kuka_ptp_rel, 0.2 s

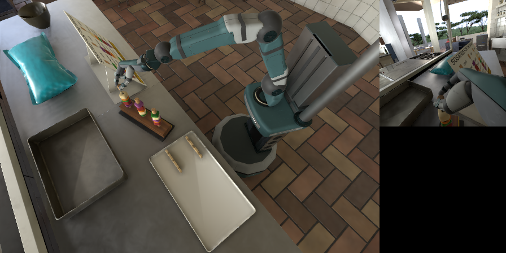R joints 9 19 89 11 65, 757 -67 204, 64 45 -62, 58 -82 0, 3, tips 16 34 124, 15 61 125, 7 45 63. Torso joints 504. Camera 583 477 810, -9 -43 -90, -97 23 -1

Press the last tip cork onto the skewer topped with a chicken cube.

PTP_REL {A1 -0.05, A2 0.05, A3 0.19, A4 -0.23, A5 0.02}
GRIP(0.0)
